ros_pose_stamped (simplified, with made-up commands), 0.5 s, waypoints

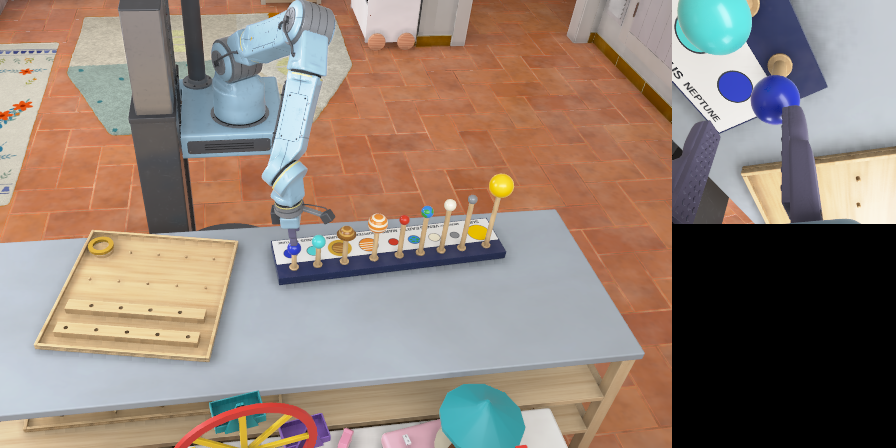R 162 -511 125, 11 -2 -99, -20 -98 0, 43. Camera 27 -1695 1199, 15 75 -65, 99 -15 5
pose: {position: {x: 0.1616, y: -0.5105, z: 0.1253}, orientation: {x: 0.993, y: -0.101, z: 0.056, w: 0.007}}
gripper: {position: 0.0425}

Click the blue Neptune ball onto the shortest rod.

pose: {position: {x: 0.1648, y: -0.4999, z: 0.1044}, orientation: {x: 0.995, y: -0.101, z: 0.010, w: 0.004}}
